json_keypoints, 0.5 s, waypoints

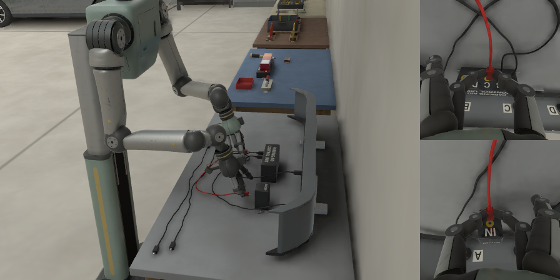R 529 -253 54, 39 2 -92, -3 100 1, 6, tips 0 -12 144, 23 78 145, 0 12 146, -23 88 141. L 485 11 91, 38 -1 -92, 3 100 0, 6, tips 0 12 143, 23 -87 141, 0 -12 146, -23 -87 141. Base. Camera 754 -1608 896, -22 88 -42, 97 22 -4
{"right": {"points": [482.4, -255.5, 165.2, 529.1, -266.3, 54.4, 528.2, -240.1, 54.5], "thumb": [0.0, -12.0, 143.5], "index": [23.0, 77.7, 145.3], "middle": [0.0, 12.0, 146.1], "ring": [-23.0, 87.6, 141.0]}, "left": {"points": [439.3, 12.4, 201.7, 485.3, 23.9, 90.7, 484.6, -2.3, 90.8], "thumb": [0.0, 12.2, 143.3], "index": [23.0, -87.2, 141.2], "middle": [0.0, -11.7, 146.2], "ring": [-23.0, -87.2, 141.2]}, "base": [0.0, 0.0, 0.000]}

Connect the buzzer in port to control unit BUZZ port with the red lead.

{"right": {"points": [495.1, -257.1, 166.0, 541.4, -265.7, 55.1, 540.7, -245.7, 55.1], "thumb": [0.0, 22.1, 121.5], "index": [23.0, 77.6, 145.3], "middle": [0.0, -39.0, 101.1], "ring": [-23.0, 88.6, 140.6]}, "left": {"points": [439.6, 12.4, 201.7, 485.5, 20.8, 90.7, 485.0, 0.8, 90.8], "thumb": [0.0, -20.8, 122.2], "index": [23.0, -86.8, 141.4], "middle": [0.0, 39.3, 100.2], "ring": [-23.0, -86.9, 141.4]}}
